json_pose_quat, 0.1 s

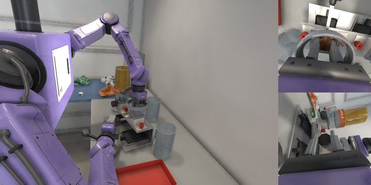R 299 102 140, 24 97 0, 0 0 100, 33. L 422 135 165, 0 0 -100, -28 96 0, 30. Base. Camera 253 -525 538, 24 90 -36, 97 -22 8
{"right": {"position": [0.299, 0.102, 0.140], "rotation": [0.083, 0.087, 0.702, 0.702], "gripper": 0.033}, "left": {"position": [0.422, 0.135, 0.165], "rotation": [0.000, -0.141, 0.990, -0.001], "gripper": 0.030}, "base": [0.000, 0.000, 0.000]}

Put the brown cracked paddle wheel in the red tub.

{"right": {"rotation": [0.084, 0.087, 0.702, 0.702], "gripper": 0.000}, "left": {"position": [0.422, 0.135, 0.176], "gripper": 0.000}}
